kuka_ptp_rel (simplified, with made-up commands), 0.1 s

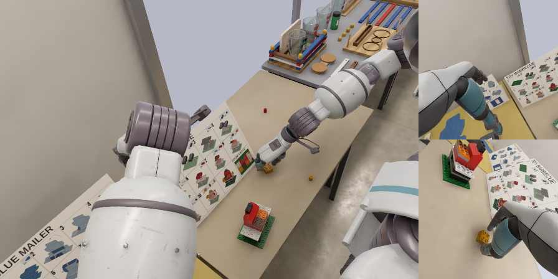R joints 65 59 -89 123 28 -40 19, 512 -136 34, 23 -11 -97, 49 87 2, 25, tips 21 27 153, 22 90 155, 9 54 93. L joints 105 80 -66 134 78 -86 53, 520 328 506, 0 0 -100, -100 0 0, 119, tips 22 14 152, 30 -130 154, 6 -130 154. Torso joints 534. Base. Camera 109 517 1052, 50 -46 -74, -76 -64 -12

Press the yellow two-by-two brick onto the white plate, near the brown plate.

R: PTP_REL {A1 -0.17, A2 -0.11, A3 0.01, A4 -0.20, A5 -0.17, A6 0.11, A7 0.03}
R: GRIP(17.5)
